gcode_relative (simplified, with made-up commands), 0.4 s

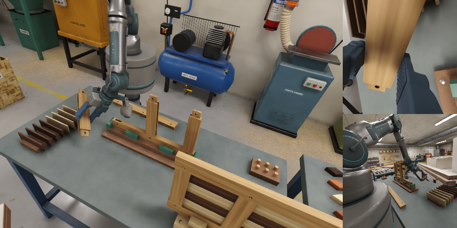R 601 137 884, 32 -47 -82, -69 47 -54, 49. Base. Camera 1137 716 1535, -74 -24 -63, -39 92 10

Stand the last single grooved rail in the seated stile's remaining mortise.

G91 G1 X-13.8 Y6.4 Z16.8 A-10.5 B2.1 C12.1 S40.4
